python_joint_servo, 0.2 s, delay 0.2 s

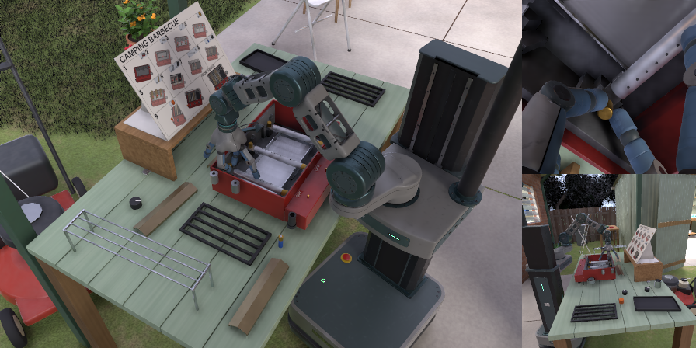R joints 12 72 40 92 0 49 -98, 269 -462 91, 0 1 -100, 97 25 0, 10, tips 0 -15 157, 98 0 156, 0 14 157, -97 0 156. Torso joints 585. Base. Camera 961 380 1167, -49 -50 -72, -71 71 -1
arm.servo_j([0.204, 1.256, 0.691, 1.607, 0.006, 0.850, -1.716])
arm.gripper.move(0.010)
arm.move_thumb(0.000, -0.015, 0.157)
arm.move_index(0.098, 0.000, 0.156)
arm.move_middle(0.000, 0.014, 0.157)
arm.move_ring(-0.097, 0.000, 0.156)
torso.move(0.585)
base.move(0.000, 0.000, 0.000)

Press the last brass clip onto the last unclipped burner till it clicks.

arm.gripper.move(0.017)
arm.move_thumb(0.000, -0.019, 0.157)
arm.move_middle(0.000, 0.019, 0.157)
arm.move_ring(-0.098, 0.000, 0.155)
